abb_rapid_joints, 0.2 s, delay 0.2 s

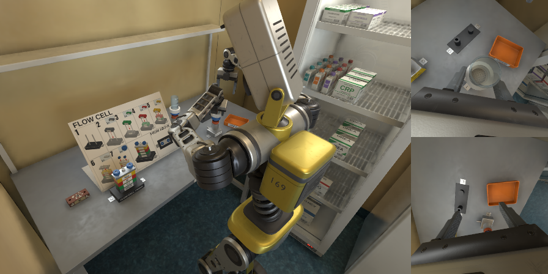R joints 86 34 -65 38 69 -102 -120, 588 -392 1045, 0 0 -100, -86 -51 0, 86. L joints 69 -16 -71 60 -131 66 18, 499 -239 992, 35 -47 -81, -81 -59 0, 57. Torso joints 458. Base. Camera -227 519 1606, 58 -55 -60, -65 -75 6
T_ROB_R: MoveAbsJ [86.1,34.4,-64.5,37.7,69.3,-101.5,-120.0], vmax, fine, tool0;
T_ROB_R: g_MoveTo 85.6;
T_ROB_L: MoveAbsJ [69.1,-16.2,-70.6,60.3,-130.7,66.1,17.7], vmax, fine, tool0;
T_ROB_L: g_MoveTo 56.9;
Set_torso [458.4];
Set_base [0.0,0.0,0.0];

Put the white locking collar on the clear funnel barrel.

T_ROB_R: MoveAbsJ [86.1,34.4,-64.5,37.6,69.3,-101.5,-120.0], vmax, fine, tool0;
T_ROB_L: MoveAbsJ [69.0,-16.5,-70.7,59.4,-130.5,66.2,17.3], vmax, fine, tool0;
T_ROB_L: g_MoveTo 46.0;
